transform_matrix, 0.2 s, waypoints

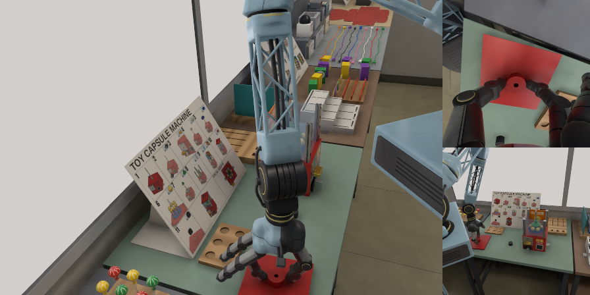R 245 390 37, 2 3 -100, 44 90 3, 39, tips 0 -33 176, 30 125 157, 0 29 178, -30 125 157. Camera -342 672 785, 82 -24 -52, -32 -94 -7
matrix: -0.899 0.438 0.016 0.245 0.438 0.898 0.030 0.390 -0.001 0.034 -0.999 0.037; gripper: 0.039; thumb: 0.000 -0.033 0.176; index: 0.030 0.125 0.157; middle: 0.000 0.029 0.178; ring: -0.030 0.125 0.157

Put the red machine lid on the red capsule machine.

matrix: -0.899 0.438 0.018 0.246 0.438 0.898 0.032 0.390 -0.002 0.037 -0.999 0.036; gripper: 0.030; thumb: 0.000 -0.029 0.176; middle: 0.000 0.026 0.178
